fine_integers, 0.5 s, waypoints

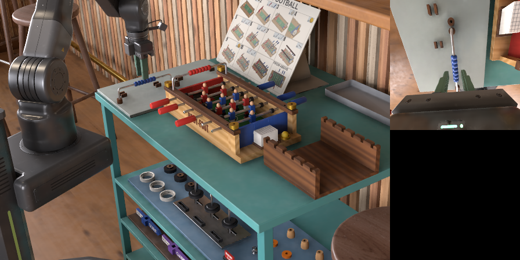R 522 95 91, 0 0 -100, -33 -94 0, 30. Base. Camera -849 -1341 897, 66 59 -46, 64 -77 -7
52170,9544,9058,-30965,5285,-9,2955,0,0,0

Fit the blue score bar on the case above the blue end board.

52153,9534,6515,-30966,5292,-1,2955,-3,-7,0
